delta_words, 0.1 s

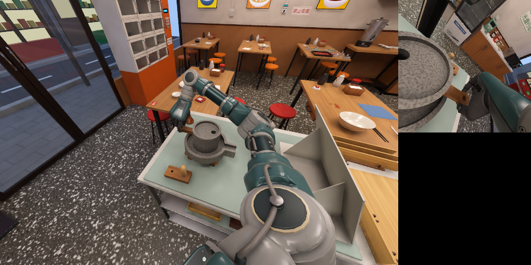R -85 429 477, -15 99 8, -41 1 -91, 14, tips 15 27 124, 18 67 125, 6 45 63, -11 43 56, -22 42 51. Base. Head -42 44. Camera 1389, 0 70 72, 100 0 0

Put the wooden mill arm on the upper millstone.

R right 2 up 2 tipaway 0 close 14t500499500i500501500m500500500r500500500l500500500 B500500500
